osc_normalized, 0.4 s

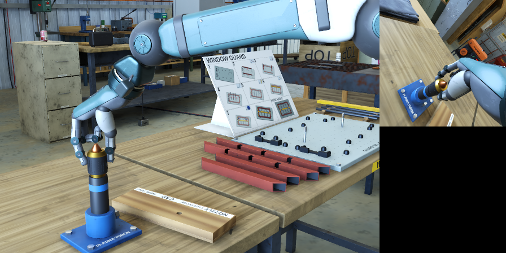R 693 216 163, 0 0 -100, 95 31 0, 11, tips 1 27 125, 30 62 126, 6 44 70. Camera 79 703 420, 61 -75 -25, -78 -63 0

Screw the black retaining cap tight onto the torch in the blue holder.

[-0.001, 0.001, 0.000, 0.000, 0.000, 0.001, 0.95, 0.043, -0.004, -0.011, -0.040, 0.012, -0.001, 0.000, 0.000, 0.000]
